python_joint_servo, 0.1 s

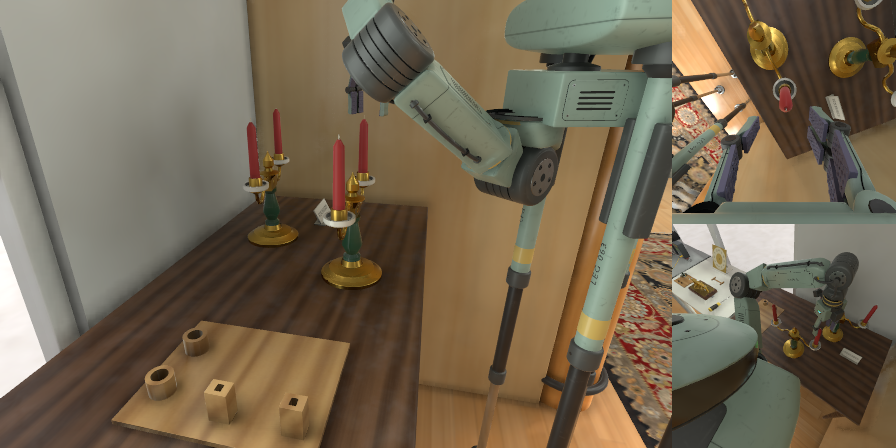R joints -34 120 51 111 -134 -109 34, 483 -190 347, 0 -1 -100, 77 -64 0, 62. Torso joints 611. Base. Camera 567 716 440, -1 -92 -38, -100 1 0
arm.servo_j([-0.587, 2.092, 0.892, 1.929, -2.345, -1.904, 0.593])
arm.gripper.move(0.062)
torso.move(0.611)
base.move(0.000, 0.000, 0.000)

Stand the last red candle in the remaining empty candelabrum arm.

arm.servo_j([-0.459, 2.097, 0.874, 1.921, -2.358, -1.919, 0.458])
arm.gripper.move(0.070)
